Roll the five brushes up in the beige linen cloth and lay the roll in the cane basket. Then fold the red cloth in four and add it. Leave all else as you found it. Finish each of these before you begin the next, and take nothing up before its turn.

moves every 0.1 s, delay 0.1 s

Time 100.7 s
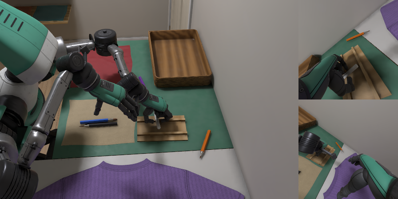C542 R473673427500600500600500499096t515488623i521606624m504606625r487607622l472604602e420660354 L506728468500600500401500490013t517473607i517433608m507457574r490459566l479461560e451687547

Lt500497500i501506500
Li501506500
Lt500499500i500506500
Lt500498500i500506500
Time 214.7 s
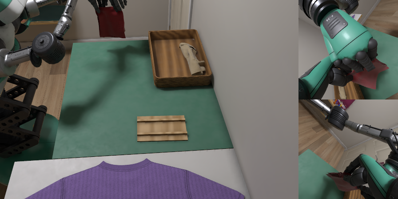C542 R439674596527596501496500600002t514535625i520551626m504552626r487550622l472549609e405665503 L460673597527596501496500600001t515464625i521448626m504448625r488453622l472451609e391678650

hold
hold
B503500500
B507500500
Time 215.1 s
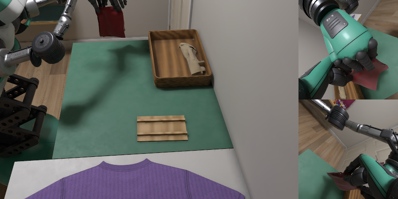C542 R438674597527596500496501600002t514535625i520551626m504552626r487550622l472549609e405665503 L460673597527596501496500600001t515464625i521448626m504448625r488453622l472451609e391678650

B512500500
B516500500
B520500500
B524500500
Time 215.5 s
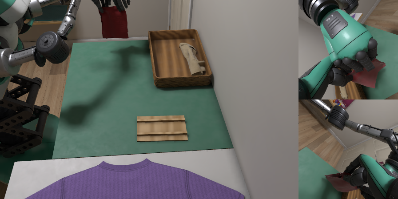C542 R443674597527596500496501600002t514535625i520551626m504552626r487550622l472549609e409665504 L465673598527596501496500600001t515464625i521448626m504448625r488453622l472451609e395678650

B528499501
B531499501
L501501500 B533499501
B534500500
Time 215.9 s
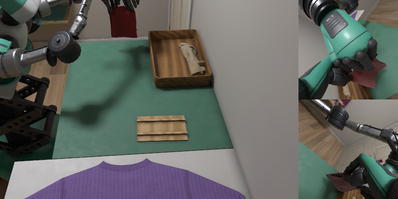C542 R455674598527596501496501600002t514535625i520551626m504552626r487550622l472549609e420665504 L476673598527596501496500600001t515464625i521448626m504448625r488453622l472451609e405678650

B536500500
B537500500
B537500501
B536500501
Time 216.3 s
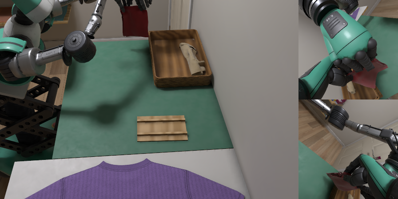C542 R469674599527596501496501600002t514535625i520551626m504552626r487550622l472549609e434665505 L491673599527596501496500600001t515464625i521448626m504448625r488453622l472451609e420678651

B535500501
B533499500
B530499500
B527499500
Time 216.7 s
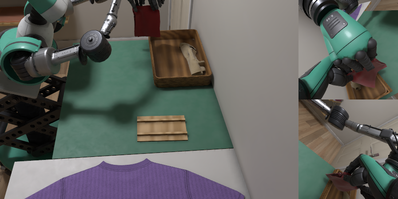C542 R483674600527596501496501600002t514535625i520551626m504552626r487550622l472549609e448665506 L504673601527596501496500600001t515464625i521448626m504448625r488453622l472451609e433678652

B524500500
B520500500
B516500500
B511500501
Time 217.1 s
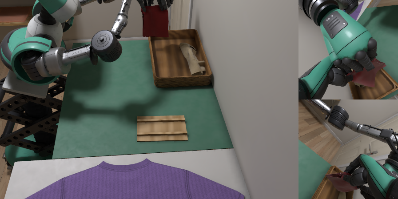C542 R492674600527596501496501600002t514535625i520551626m504552626r487550622l472549609e458665506 L514673601527596501496500600001t515464625i521448626m504448625r488453622l472451609e443678653

B506500501
hold
hold
hold
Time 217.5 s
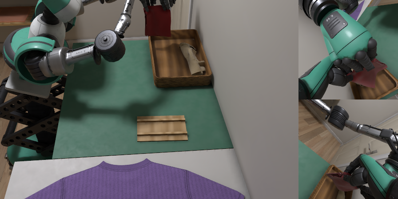C542 R494674600527596501496501600002t514535625i520551626m504552626r487550622l472549609e461665507 L516673601527596501496500600001t515464625i521448626m504448625r488453622l472451609e446678653

hold
hold
hold
L499499500
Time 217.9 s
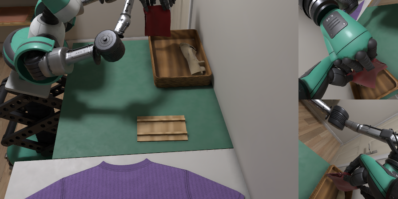C542 R494674600527596501496501600002t514535625i520551626m504552626r487550622l472549609e461665507 L516673601527596501496500600001t515464625i521448626m504448625r488453622l472451609e446678653

hold
hold
hold
hold
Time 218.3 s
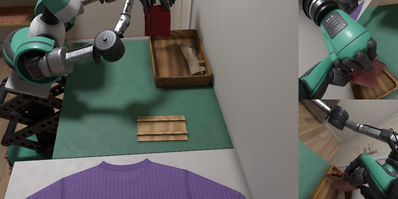C542 R494674600527596501496501600002t514535625i520551626m504552626r487549622l472549609e461665507 L515673601527596502496500600001t515464625i521448626m504448625r488453622l472451609e446678653

hold
hold
hold
hold
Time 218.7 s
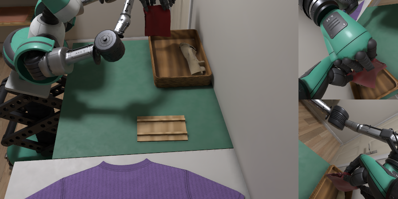C542 R494674600527596501496501600002t514535625i520551626m504552626r487549622l472549609e461665507 L515673601527596501496500600001t515464625i521448626m504448625r488453622l472451609e446678653

R518503503500499499500 L519504504500499499500
R536508506500497498500 L536509507500498498500
R542519504500497498500 L542519506500497497500
R535527498500498498500 L535527500
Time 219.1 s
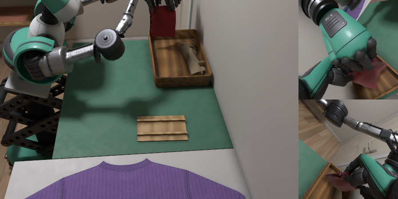C542 R503676602529596501493501600002t514535625i520551626m504552626r487549622l472549609e461666510 L524675603528596502494500600001t515464625i521448626m504448625r488453622l472451609e448677650

R520529486500499498500 L521530487500498498500
R509528473e504518468 L509528474
R503523462 L503524464
R502518458 L502519459
